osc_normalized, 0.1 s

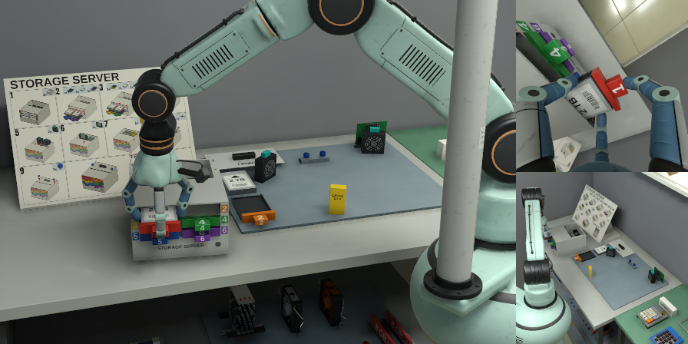R 429 423 121, 5 -2 -100, 2 100 -2, 75, tips 0 -48 146, 37 21 146, -40 22 146. Base. Camera -543 1053 763, 67 -61 -43, -66 -75 2

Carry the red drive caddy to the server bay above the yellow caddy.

[0.000, 0.000, 0.000, 0.000, 0.000, 0.000, 0.16, 0.000, -0.056, 0.013, 0.044, 0.031, 0.013, -0.056, 0.050, 0.025, 0.000, 0.000, 0.000]
